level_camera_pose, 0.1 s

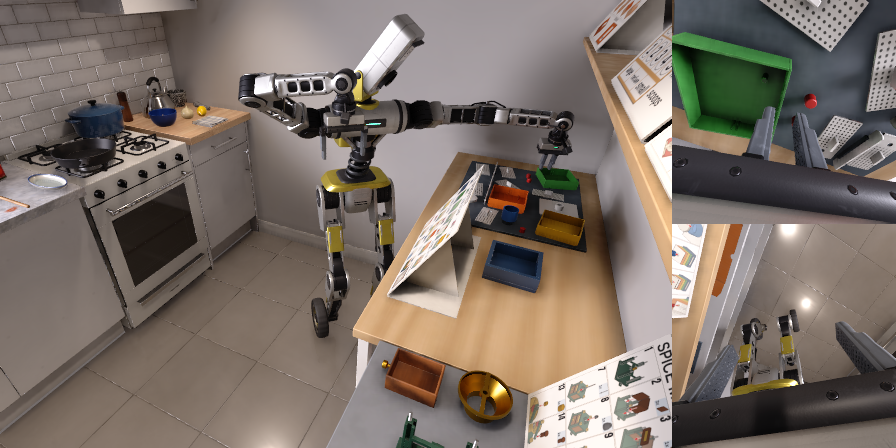R 25 448 1113, 0 100 0, -97 0 -25, 110. L 879 660 1506, 3 98 21, -99 0 17, 22. Base. Camera 1632, 0 53 85, 100 0 0
R506612528500600500403500475110 L720665627503598521401500517022 B500500500

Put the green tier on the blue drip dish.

L720665627504598521402500517022
